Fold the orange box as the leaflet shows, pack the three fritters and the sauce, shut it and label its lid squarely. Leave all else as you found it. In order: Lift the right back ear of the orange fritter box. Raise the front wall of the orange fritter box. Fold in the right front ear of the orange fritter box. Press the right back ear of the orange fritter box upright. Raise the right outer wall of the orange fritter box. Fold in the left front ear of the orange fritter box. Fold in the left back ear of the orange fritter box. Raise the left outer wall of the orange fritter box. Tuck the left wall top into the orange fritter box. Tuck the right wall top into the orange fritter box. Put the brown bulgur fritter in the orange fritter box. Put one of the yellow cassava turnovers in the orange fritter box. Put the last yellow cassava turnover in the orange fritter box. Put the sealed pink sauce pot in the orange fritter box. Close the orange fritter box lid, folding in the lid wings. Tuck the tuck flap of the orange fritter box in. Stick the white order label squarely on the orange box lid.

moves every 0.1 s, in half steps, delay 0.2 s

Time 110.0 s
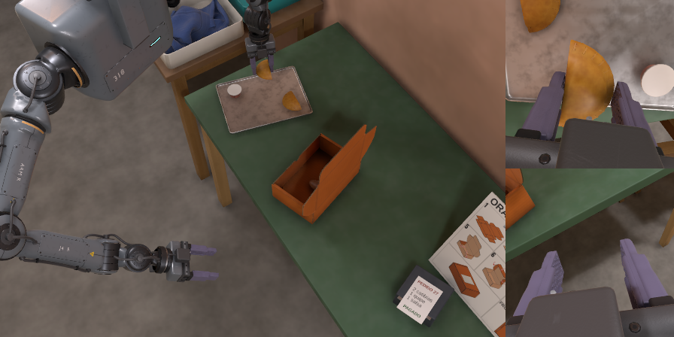C558 R452857401586550510512500401060e349762381 L485877588503598483401500484049e488738629

hold
hold
L533498465498490502500
L568496427497478505500
L582494411497474507500
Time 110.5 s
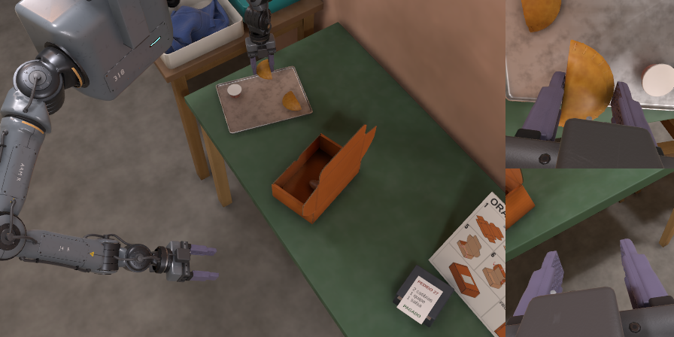C558 R452857401586550510512500401060e349762381 L485877588502599483401499483049e489739629

L580494414497476508500
L579494416497476507500
L581494416495476507500
L579494416495476507500
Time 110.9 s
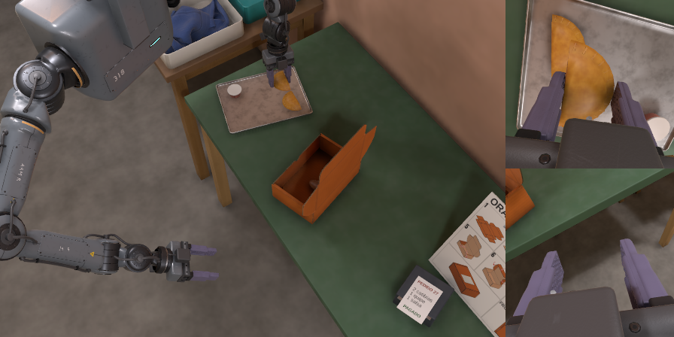C558 R452857401586550510512500401060e349762381 L503876569501598480407494465049e493748625

L579494416497476507500
L581494416497476507500
L580494414497474507500e536546444
L579494416497474507500e537542438
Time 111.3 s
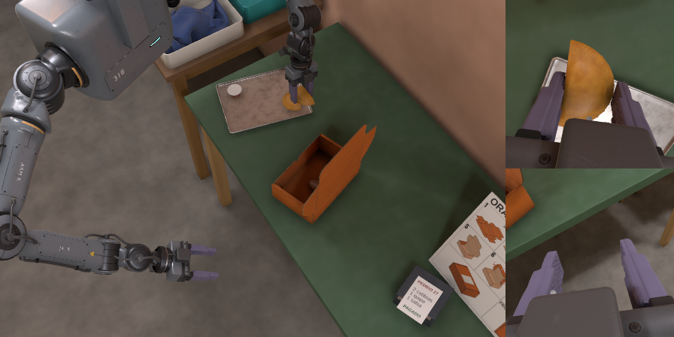C558 R452857401586550510512500401060e349762381 L521875550500597477415488448049e500759616

L579494416497476505500e537538432
L571494417497476505500e532540429
L560494414497478507500e528538427
L526498413497484505500e521532436
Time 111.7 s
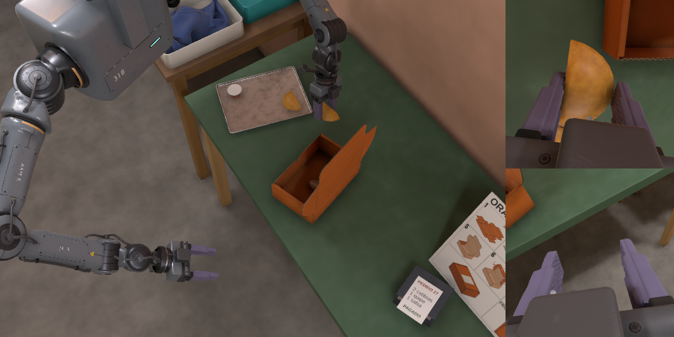C558 R452857401586550510512500401060e349762381 L536874533500597475426483435049e506766605

L489500413498492500500e514526445
L453502414500496500500
L434502410
L427502412
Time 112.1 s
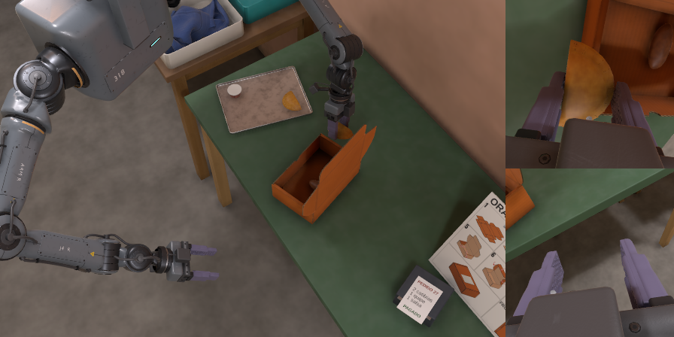C558 R452857401586550510512500401060e349762381 L541873511500596473435479427049e511775588

L425502412
L427502412e502526441
L431506415
L441522428505500495500
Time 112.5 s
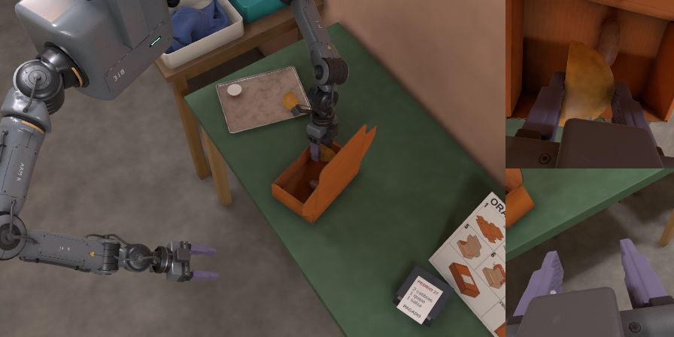C558 R452857401586550510512500401060e349762381 L525874492500596473436479426049e511781577

L454544448511500490500
L476572471518500483500
L495592493523500480500
L500584500516500486500e478528443
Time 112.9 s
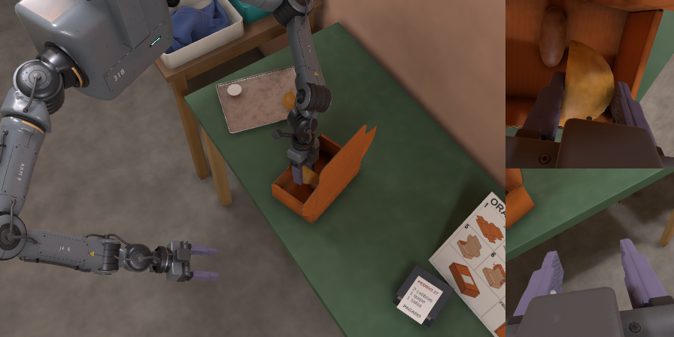C558 R452857401586550510512500401060e349762381 L514881477505598479435487425049e508789561

L500564502
L505542503
L500528502
L500516498
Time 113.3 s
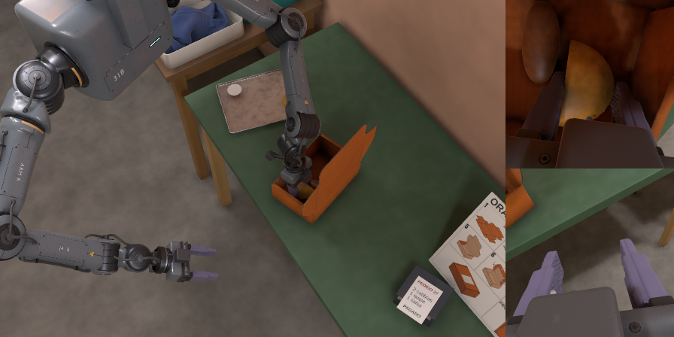C558 R452857401586550510512500401060e349762381 L513898477513598488434500424049e504794552

L500508500502500500510
hold
L500500500
hold
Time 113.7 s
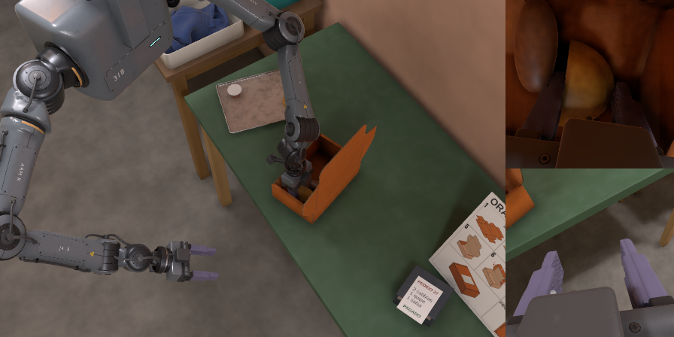C558 R452857401586550510512500401060e349762381 L513901477513598489434500425049e503795551

hold
hold
hold
hold
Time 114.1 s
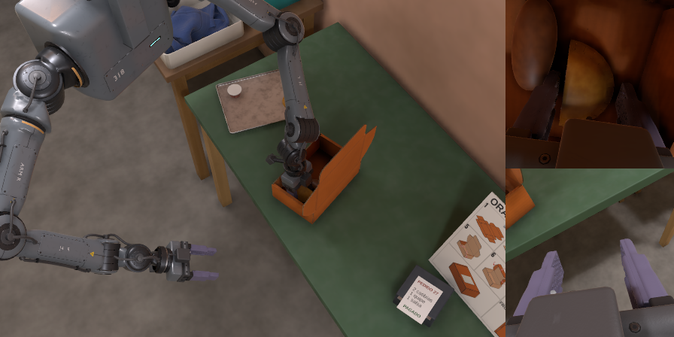C558 R452857401586550510512500401060e349762381 L513901477513598489434500425059e503795551

hold
hold
L500500498
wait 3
L500448500496500503500
L500400498491500507500e533462546
L507390505482500517500e536456568
L512404512475502524500e528460583
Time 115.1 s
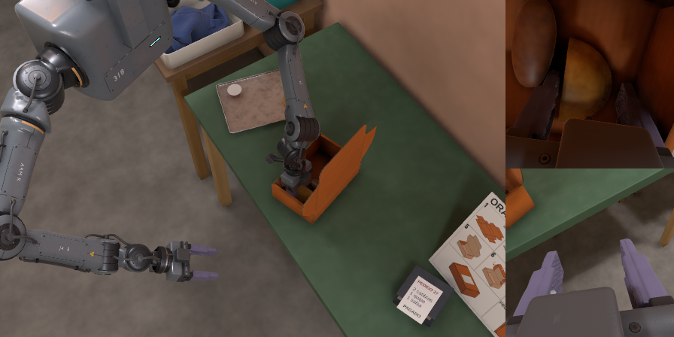C558 R451857401586550510512500401060e349762381 L513896477512598488434499425059e504794553

L530432540482506515500e520460580
L550460564496508503500
L564482578502510498500
L573494586502512498500
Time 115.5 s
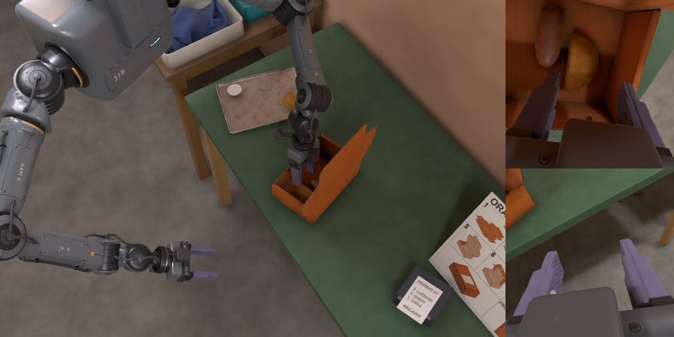C558 R452857401586550510512500401060e349762381 L516876481501597474434481427059e511785569

L576496594503512495500
L576496594503512495500
L569498589503510495500
L564498590503510495513e500466542
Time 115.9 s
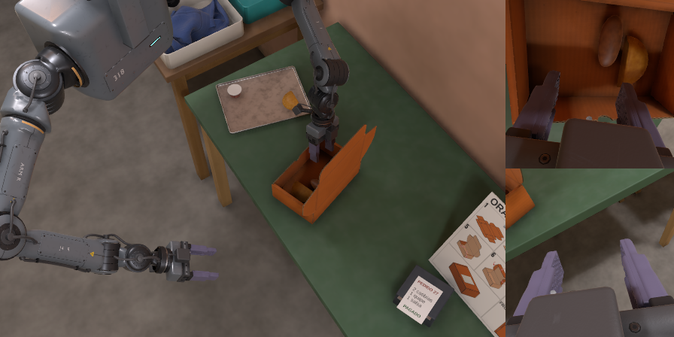C558 R452857401586550510512500401060e349761381 L534873502501597476427484434059e512776585

L536498592503512495500
L503498592503512495500
L463504592504510497500
L437506592503510495500
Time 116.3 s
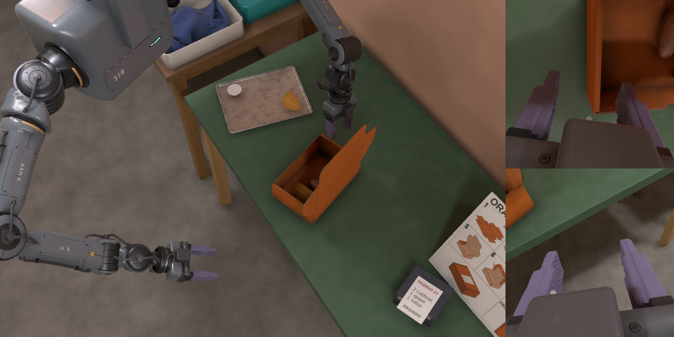C558 R452857401586550510512500401060e349762381 L545873520502597478422488439059e511771593

L428504591503512495500
L426504592503512495500
L426504592501510496500
L426504592502510498500
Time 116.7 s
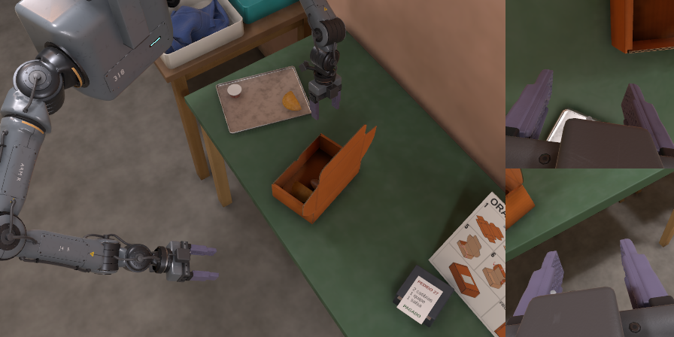C558 R452857401586550510512500401060e349762381 L531874543504598480416493447072e502760613

L426504592504512497500
L430504587503512495500
L435514582503510495500
L446528571501510496500
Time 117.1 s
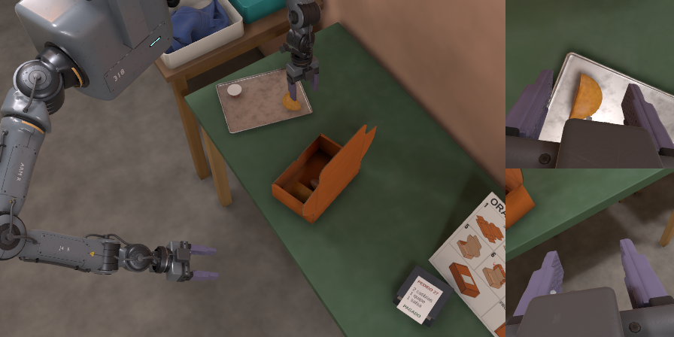C558 R452857401586550510512500401060e349762381 L515874563505598482411496454072e494748624

L466540541502510498500
L486544516502506498500
L498528500
hold
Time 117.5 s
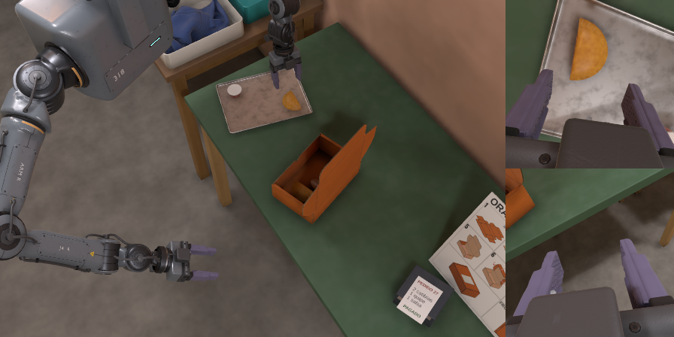C558 R452857401586550510512500401060e349762381 L505881576507598484408500461072e492748625

L500500502
hold
L502504498500500500497
L506524487500498500496
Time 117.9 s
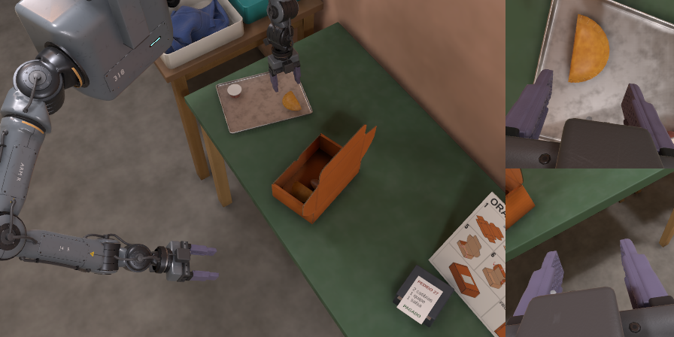C558 R452857401586550510512500401060e349762381 L505884576507598484408500461072e493749625

L513544478502496500500
L511556476
L508558483500498500497
L505548491e511540476
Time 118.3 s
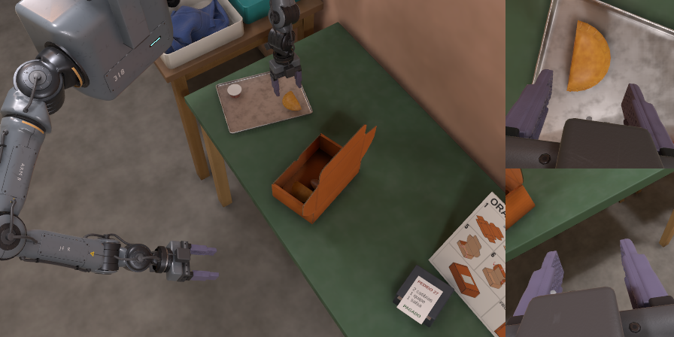C558 R452857401586550510512500401060e349762381 L507890573507598484409500460068e495758621

L503534495500500500497
L503520495
L498512498
L500504500
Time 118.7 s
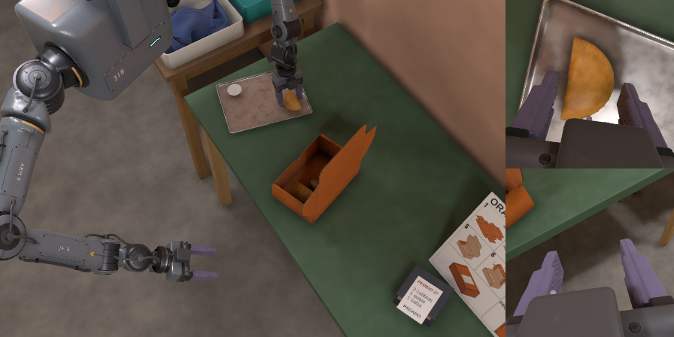C558 R452857401586550510512500401060e349762381 L508900571507598484409500459062e496765617

hold
L502500500500500500497
L500500500500500500496
L500500500500500500497
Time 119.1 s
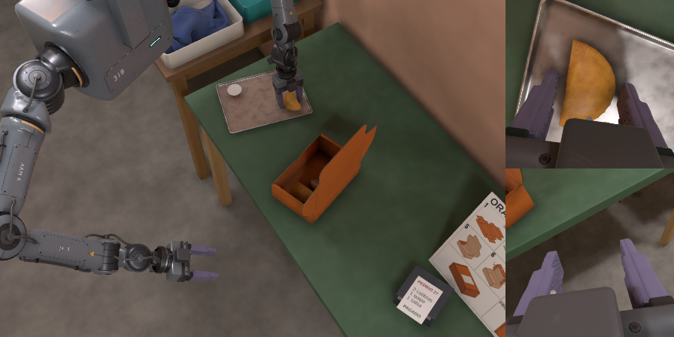C558 R452857401586550510512500401060e349762381 L508901570507598484409500459062e496765617

hold
L500500500500500500497
hold
L498500500500500500497
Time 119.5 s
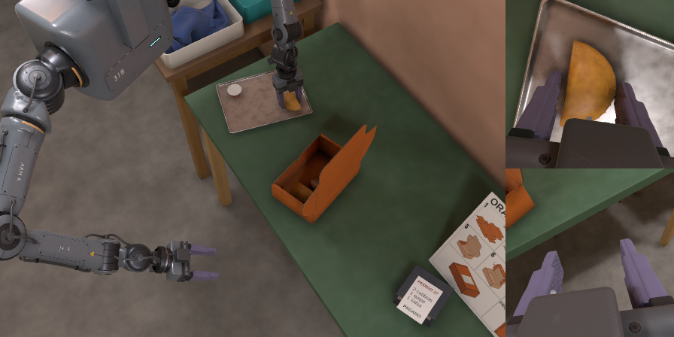C558 R452857401586550510512500401060e349762381 L508901570507598484409500459056e496765617

hold
L500500500500500500497
hold
L502498500
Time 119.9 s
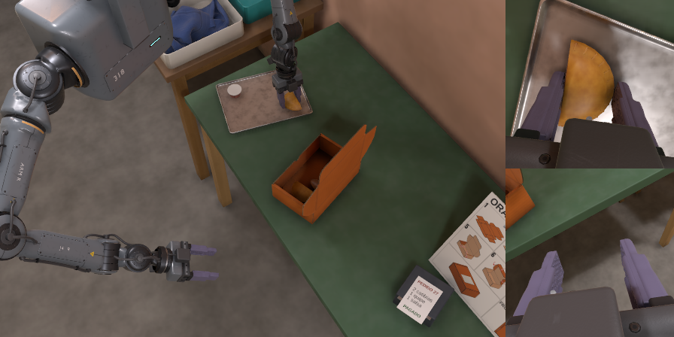C558 R452857401586550510512500401060e349762381 L507901570507598484409500459050e496765617

L500486500
L500470500
L500450502
L500430500
L502412500
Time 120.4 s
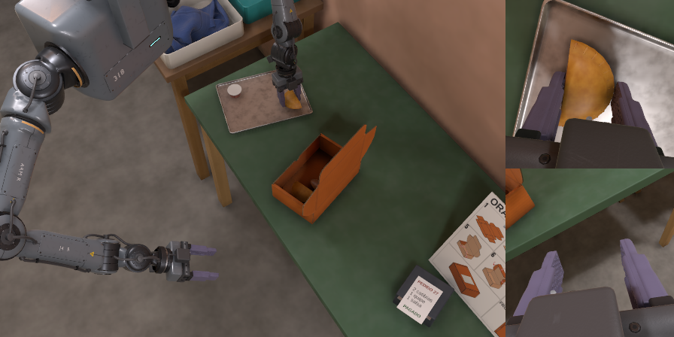C558 R452857401586550510512500401060e349762381 L507896570507598484409500459049e496760620

L502406500
L500442500
L500482498
hold
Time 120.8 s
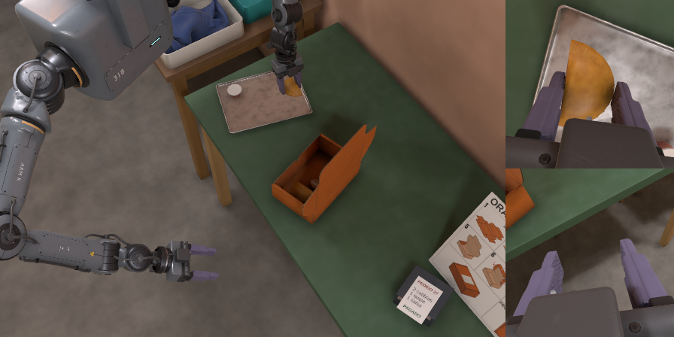C558 R452857401586550510512500401060e349762381 L508878571508598484409500459049e493747625

hold
hold
hold
L529496463499492504500
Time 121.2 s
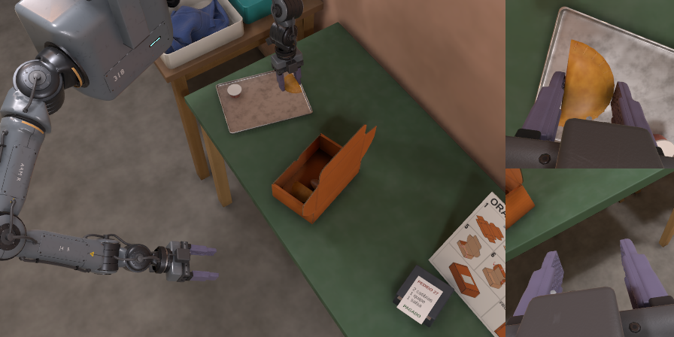C558 R452857401586550510512500401060e349762381 L508877570507598484409500459049e493747625

L560494427495482507500
L574492410493480507500
L571494415495480509500
L571494415495480509500
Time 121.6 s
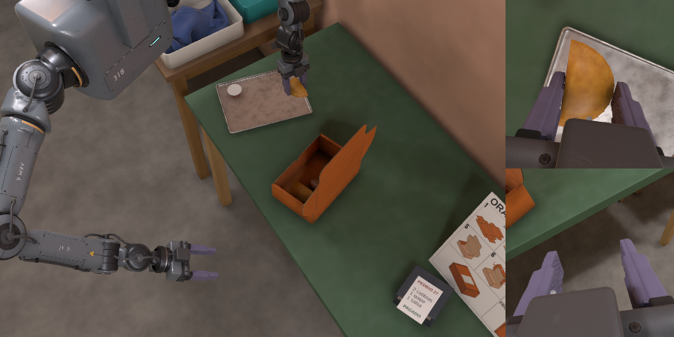C558 R452857401586550510512500401060e349762381 L514876562506598483412497453049e495751622

L570492413495480507500
L571492415495480507500e536536440
L571492415493478507500
L568492413493480507500
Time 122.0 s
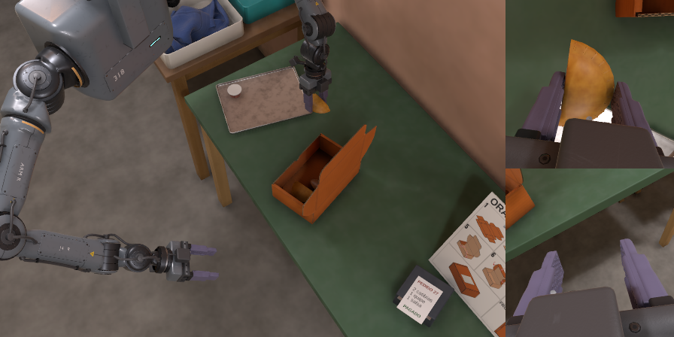C558 R452857401586550510512500401060e349762381 L532875541502598479422488439049e504764608

L560494414495480509500
L540496411497484507500
L515498407496490503500
L486502405
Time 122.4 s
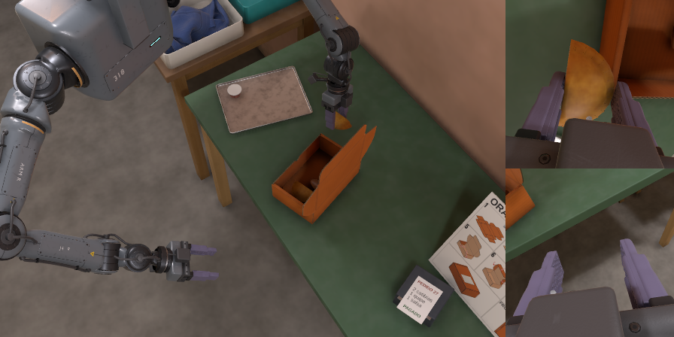C558 R452857401586550510512500401060e349762381 L545874524500597475432481429049e510770596

L466510408
L465528424507500495500e507524436
L474548445512500488500
L490574471518500483500
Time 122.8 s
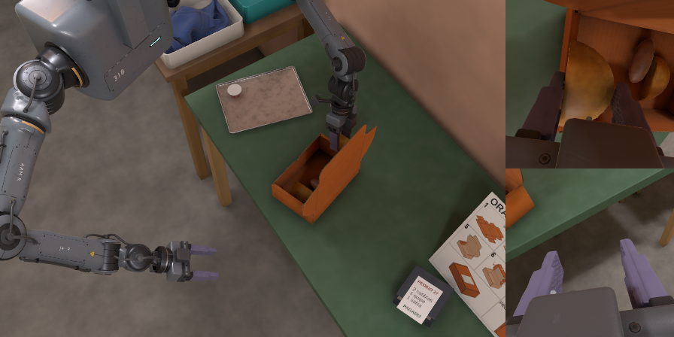C558 R452857401586550510512500401060e349762381 L543874503500596473435479426049e512776582

L497594494523500480500
L500582502516500486500
L500560502
L503542506
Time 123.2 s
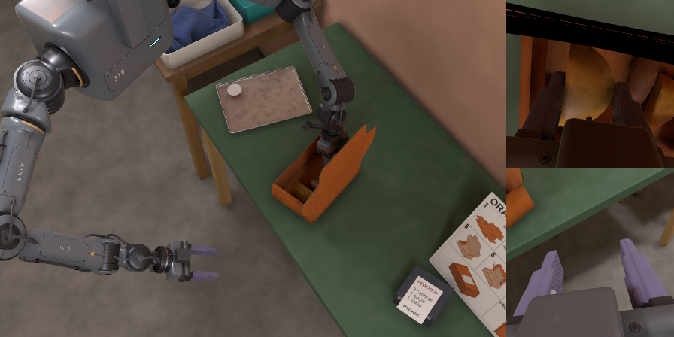C558 R452857401586550510512500401060e349762381 L540890496511599487434497425049e511784566

L500528502
L500514498
L500508498500500500510
hold
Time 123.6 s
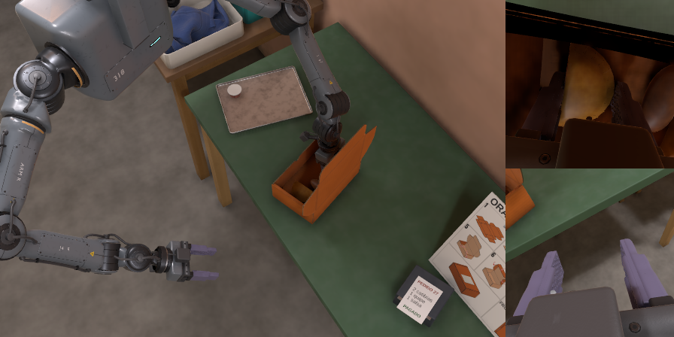C558 R452857401586550510512500401060e349762381 L540901496513599489434500425049e508790561

hold
hold
hold
hold
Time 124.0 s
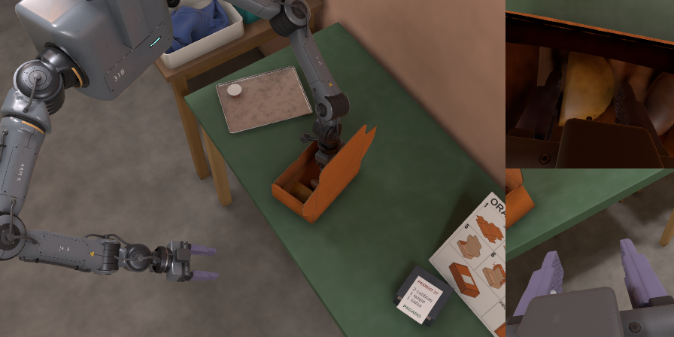C558 R452857401586550510512500401060e349762381 L540901496513599489434500425059e508790561

L500450500496500503500e516472526
L500400500491500507500e528450555
L505386505480500517500
L505402518475502524500
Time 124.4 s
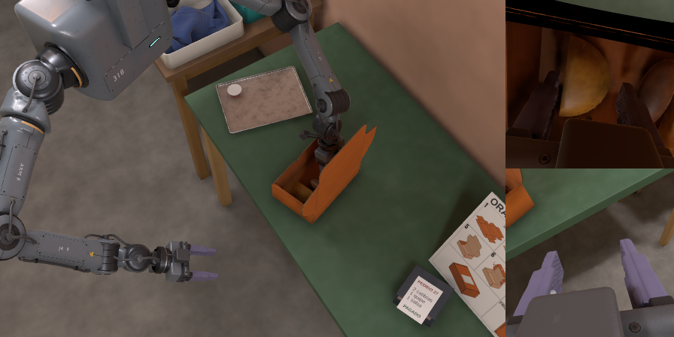C558 R451857401586550510512500401060e349762381 L539894496512598487434498425059e509787563

L517430546484508514500
L531458572494512503515
L531478590500514498500
L518490596502516498500
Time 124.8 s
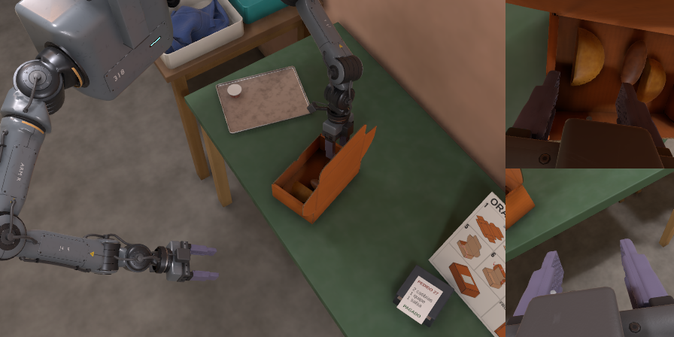C558 R452857401586550510512500401060e349762381 L543875503500597474432481429059e513777579

L483496591504516497500
L447500582503516495500
L422502576501516496500e473462577
L409500572501516496500
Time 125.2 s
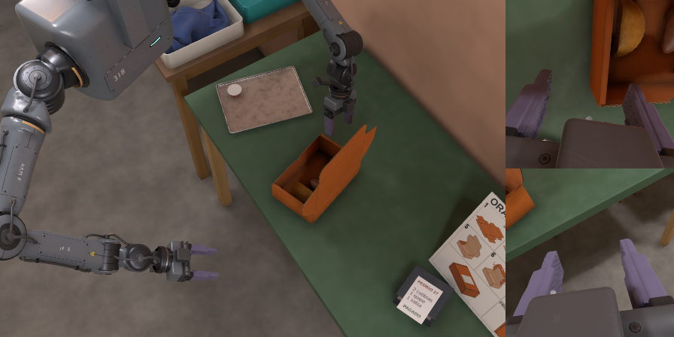C558 R452857401586550510512500401060e349762381 L541873525500597476423485438074e509769598

L405500570501516496500
L403502571504514497500
L405500570504514497500
L407500570501516496500
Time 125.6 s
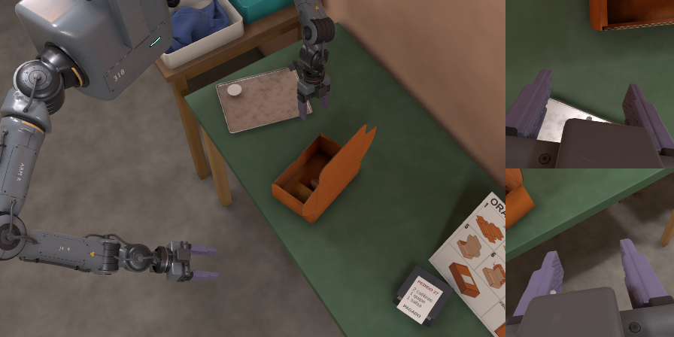C558 R452857401586550510512500401060e349762381 L520873542500598478416488447074e501760614

L405500572501516496500
L405500572502516498500
L405500570502516498500
L407500570501516496500
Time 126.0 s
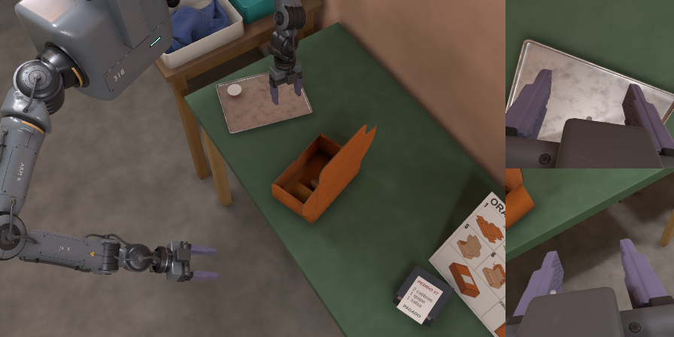C558 R452857401586550510512500401060e349762381 L499873557500598479410492458074e494750624

L405500570501516496500
L405502570501514496500
L405502570501514496500
L407502570503516495500
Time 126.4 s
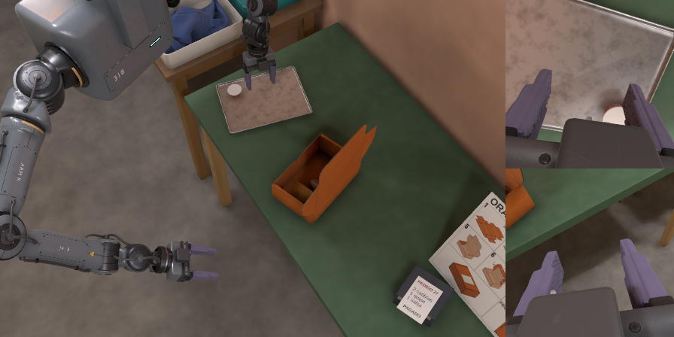C558 R452857401586550510512500401060e349762381 L478873573501598481405495469074e489741628

L416512563503516495500
L431524552501516496500
L456538533501512496500
L482544513502508498500
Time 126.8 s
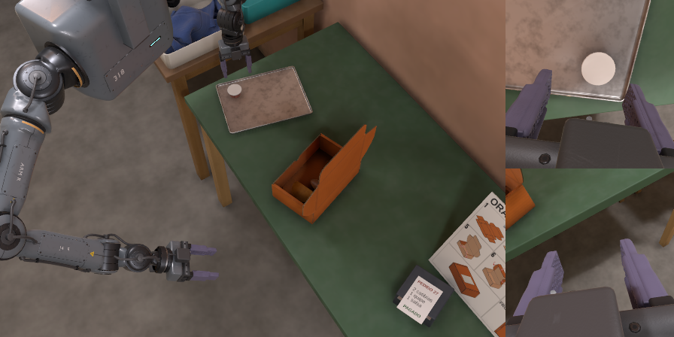C558 R452857401586550510512500401060e349762381 L459876587502598483402499481074e488743629

L496528501
L502508500
L502500502500500500500
hold
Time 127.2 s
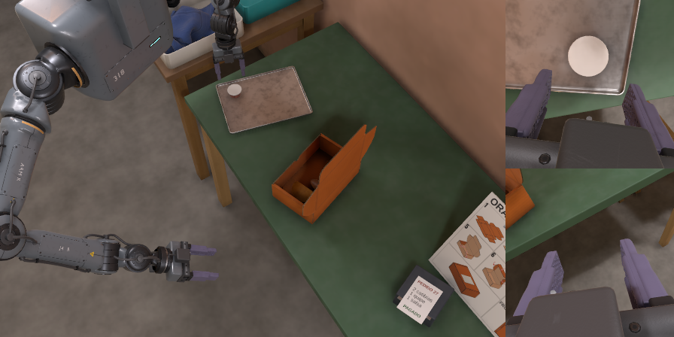C558 R452857401586550510512500401060e349762381 L457882589502599483401500485074e488750628

L502504498500500500497
L505524489500500500496
L505546479
L505556477
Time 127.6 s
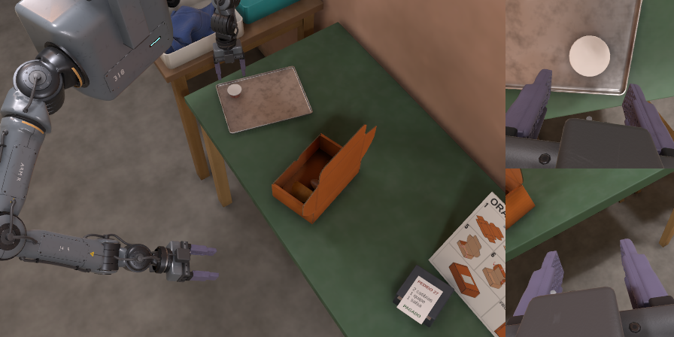C558 R452857401586550510512500401060e349762381 L457884588503599483401500485074e489752628

L504556483e507556479
L503546490500500500497
L503534493
L500522498500500500497
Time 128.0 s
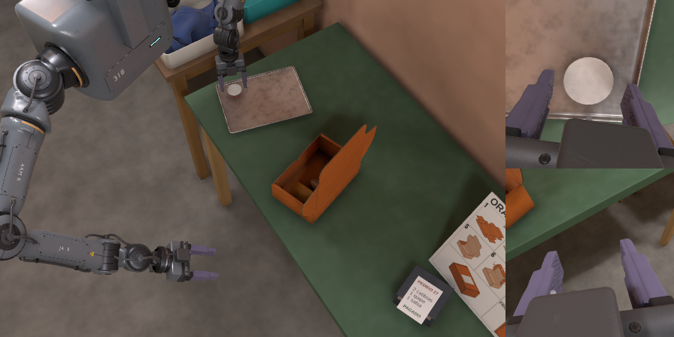C558 R452857401586550510512500401060e349762381 L458896584503598483401500485067e490764624

L500512498
hold
hold
L500500502500500500497
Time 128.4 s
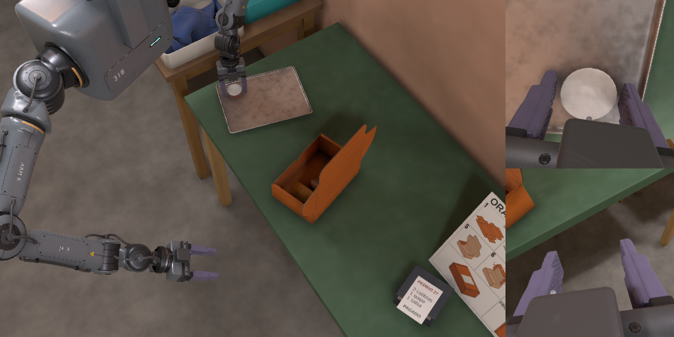C558 R452857401586550510512500401060e349762381 L458899583503598483401500485064e490767623

L500500502500500500496
L500500500500500500497
hold
L500500500500500500497
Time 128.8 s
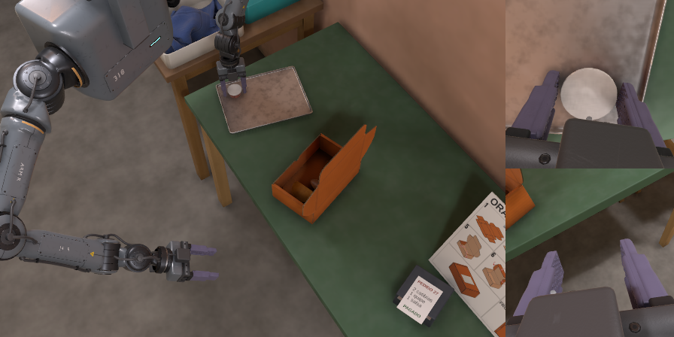C558 R452857401586550510512500401060e349762381 L458899584503598483401500485058e490767623

hold
L500500500500500500497
hold
L500500500500500500497
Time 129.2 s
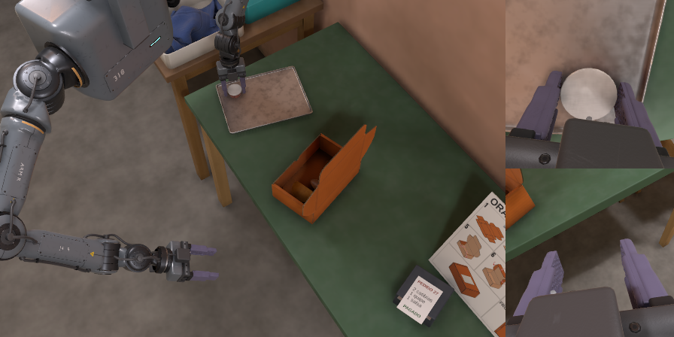C558 R452857401586550510512500401060e349762381 L458899584503598483401500485052e489767623

hold
L500498500
L500486500
L500470500
L500450500
L500430500
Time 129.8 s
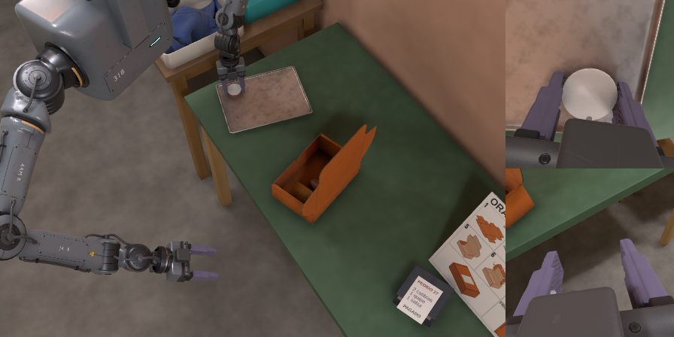C558 R452857401586550510512500401060e349762381 L458897584503598483401500485051e490764624

L500412500
L500408500
L500442500
L500480500
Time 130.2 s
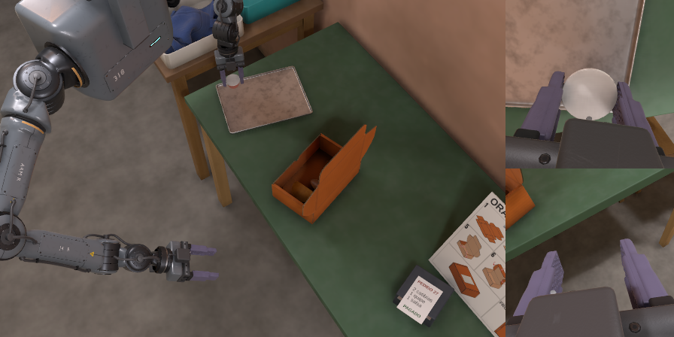C558 R452857401586550510512500401060e349762381 L458883584503598483401500485051e489752627

hold
hold
hold
hold
